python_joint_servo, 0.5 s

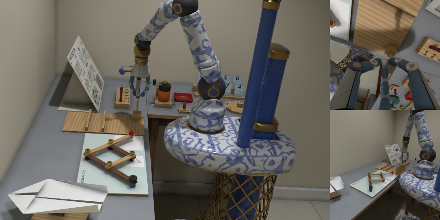R joints 1 20 -47 122 21 45 38, 335 -243 144, 0 0 -100, -15 -99 0, 19, tips 0 -17 146, 15 9 146, -15 8 146. Torso joints 531. Base. Camera 420 1538 862, -11 -91 -40, -99 7 10
arm.servo_j([0.017, 0.354, -0.813, 2.137, 0.361, 0.793, 0.664])
arm.gripper.move(0.019)
arm.move_thumb(0.000, -0.017, 0.146)
arm.move_index(0.015, 0.009, 0.146)
arm.move_middle(-0.015, 0.008, 0.146)
torso.move(0.531)
base.move(0.000, 0.000, 0.000)

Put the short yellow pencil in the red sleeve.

arm.servo_j([0.101, 0.402, -0.793, 2.095, 0.395, 0.793, 0.585])
arm.gripper.move(0.020)
arm.move_middle(-0.016, 0.009, 0.146)
